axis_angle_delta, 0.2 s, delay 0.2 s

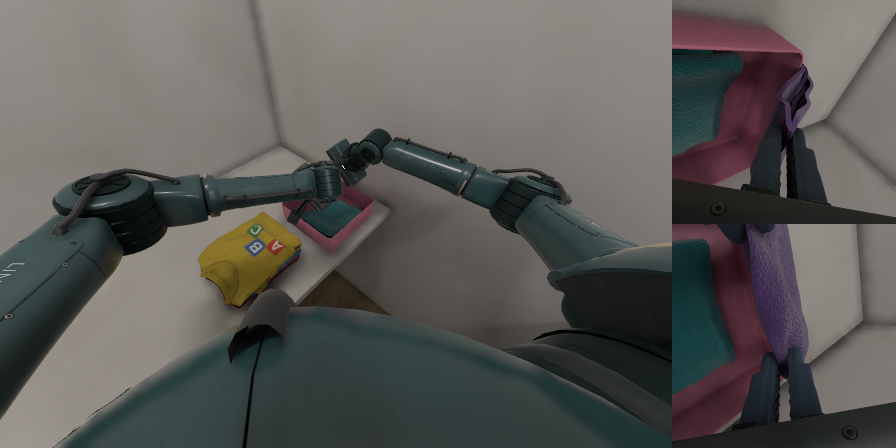R 645 -132 912, 58 40 -71, 59 40 70, 9. L 586 -47 915, 73 17 -67, 52 50 69, 7. Base. Head -14 50. Camera 104 -19 1335, 62 -16 -77, -24 -97 0

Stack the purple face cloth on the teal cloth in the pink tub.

right position: -2.6 -1.9 -1.5; rotation: 0.54 -0.84 -0.01 0.6; gripper: 0.6
left position: -2.6 -1.8 -1.5; rotation: 0.51 -0.86 -0.05 0.6; gripper: 0.6
base: 0.0 0.0 0.0
